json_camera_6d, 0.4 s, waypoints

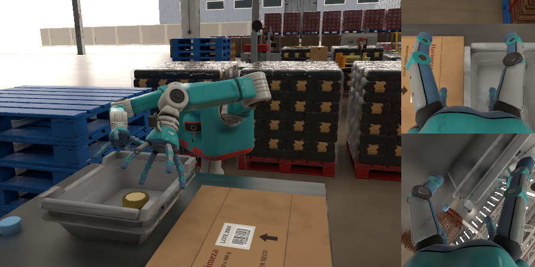R -282 65 1283, 23 56 -80, -13 -79 -60, 109, tips 0 -61 123, 92 0 112, 0 61 123, -92 0 112. L -112 104 873, -18 89 -42, -84 -36 -41, 126, tips 0 78 120, 79 0 120, 0 -78 120, -78 0 120. Camera 1446, -2 -96 -27
{"right": {"position": [-0.282, 0.065, 1.283], "rotation": [0.965, -0.240, 0.108, -0.131, -0.792, -0.596], "gripper": 0.109, "thumb": [0.000, -0.061, 0.123], "index": [0.092, 0.000, 0.112], "middle": [0.000, 0.061, 0.123], "ring": [-0.092, 0.000, 0.112]}, "left": {"position": [-0.112, 0.104, 0.873], "rotation": [0.519, -0.274, -0.810, -0.836, -0.362, -0.413], "gripper": 0.126, "thumb": [0.000, 0.078, 0.120], "index": [0.079, 0.000, 0.120], "middle": [0.000, -0.078, 0.120], "ring": [-0.078, 0.000, 0.120]}}

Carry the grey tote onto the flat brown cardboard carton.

{"right": {"position": [-0.267, 0.095, 1.242], "rotation": [0.965, -0.237, 0.109, -0.127, -0.792, -0.598], "gripper": 0.077, "thumb": [0.000, -0.049, 0.123], "index": [0.095, 0.000, 0.109], "middle": [0.000, 0.040, 0.123], "ring": [-0.095, 0.000, 0.109]}, "left": {"position": [-0.114, 0.166, 0.874], "rotation": [0.519, -0.274, -0.810, -0.836, -0.361, -0.414], "gripper": 0.113, "thumb": [0.000, 0.067, 0.123], "index": [0.057, 0.000, 0.123], "middle": [0.000, -0.057, 0.123], "ring": [-0.057, 0.000, 0.123]}}
